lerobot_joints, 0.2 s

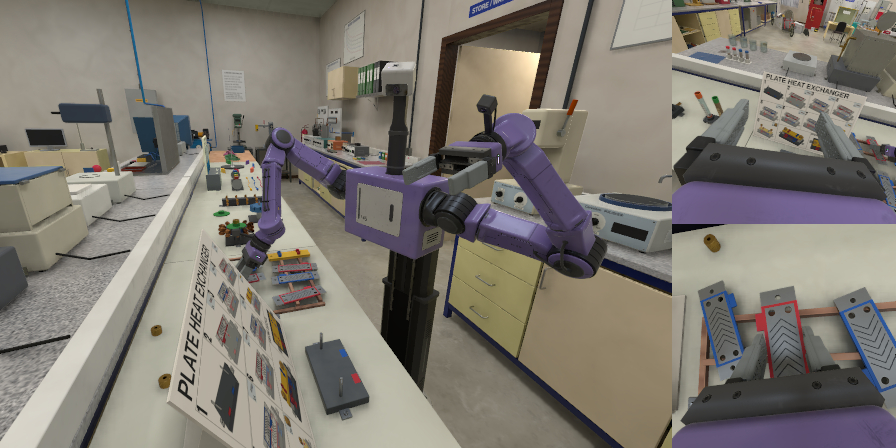R joints 135 29 20 122 41 49 106, 534 -250 991, 58 -17 -80, -28 -96 0, 51. L joints 147 103 87 130 -65 -83 -137, 429 370 1411, 93 -18 -31, -20 -98 -4, 94. Torso joints 839. Base. Camera 887 649 1505, -62 -71 -33, -76 66 2
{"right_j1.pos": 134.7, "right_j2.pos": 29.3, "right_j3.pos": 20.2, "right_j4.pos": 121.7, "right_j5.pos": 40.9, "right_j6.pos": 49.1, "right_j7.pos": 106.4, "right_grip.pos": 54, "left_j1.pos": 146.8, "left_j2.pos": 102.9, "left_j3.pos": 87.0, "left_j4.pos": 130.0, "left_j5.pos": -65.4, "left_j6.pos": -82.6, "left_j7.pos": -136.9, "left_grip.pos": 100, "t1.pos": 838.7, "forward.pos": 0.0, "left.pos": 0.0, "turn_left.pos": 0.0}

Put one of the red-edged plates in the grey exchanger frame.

{"right_j1.pos": 142.2, "right_j2.pos": 27.1, "right_j3.pos": 23.5, "right_j4.pos": 126.9, "right_j5.pos": 48.3, "right_j6.pos": 48.3, "right_j7.pos": 100.8, "right_grip.pos": 44, "left_j1.pos": 146.8, "left_j2.pos": 102.9, "left_j3.pos": 87.0, "left_j4.pos": 130.0, "left_j5.pos": -65.3, "left_j6.pos": -82.6, "left_j7.pos": -136.9, "left_grip.pos": 100, "t1.pos": 838.3, "forward.pos": 0.0, "left.pos": 0.0, "turn_left.pos": 0.0}
